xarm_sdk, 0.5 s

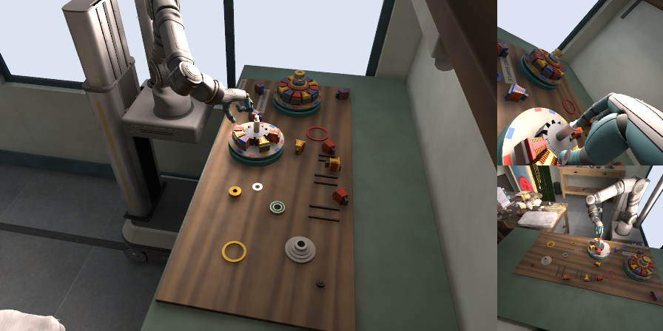R 369 -242 144, 20 14 -97, 83 50 24, 26, tips 12 13 104, 12 65 106, 5 37 56. Base. Camera 543 -1071 765, -13 71 -69, 98 18 0
arm.set_servo_cartesian([369.1, -242.4, 143.7, 166.1, -1.0, 121.2])
arm.set_gripper_position(269)
arm.move_thumb(11.5, 13.1, 104.3)
arm.move_index(12.3, 65.5, 105.8)
arm.move_middle(5.2, 37.1, 55.5)
base.move(0.0, 0.0, 0.0)

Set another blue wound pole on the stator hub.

arm.set_servo_cartesian([469.5, -125.7, 143.4, 175.2, 9.0, 122.4])
arm.set_gripper_position(275)
arm.move_thumb(12.6, 12.9, 104.4)
arm.move_index(12.4, 66.7, 105.7)
arm.move_middle(5.2, 36.9, 61.9)
